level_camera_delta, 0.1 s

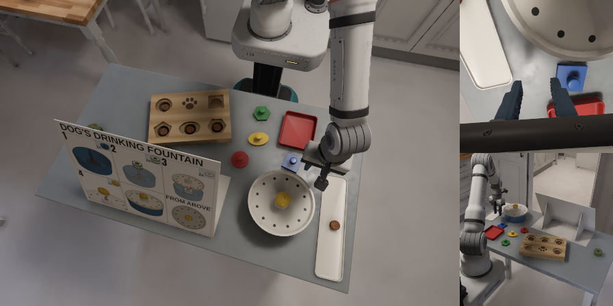R 215 681 211, -1 100 1, -93 -1 36, 36. Base. Camera 761, -4 93 36, 100 5 0

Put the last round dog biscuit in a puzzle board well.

R530504455499498499500 B500500500
